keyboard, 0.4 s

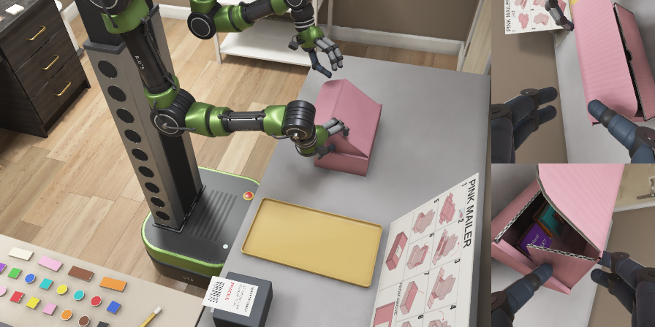R 173 968 931, 66 53 54, 48 -84 25, 43, tips 0 -31 146, 12 30 147, -12 27 146. L 179 881 1134, 49 52 -70, -37 85 37, 33, tips 0 25 144, 12 -26 146, -12 -25 146. Base. Camera 1096, -7 75 66, 100 9 0

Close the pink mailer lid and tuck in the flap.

R> x2 L> a22 f20 s56 i3 q7 z4 thumb 0 2 1 index 0 0 1 middle 0 1 1
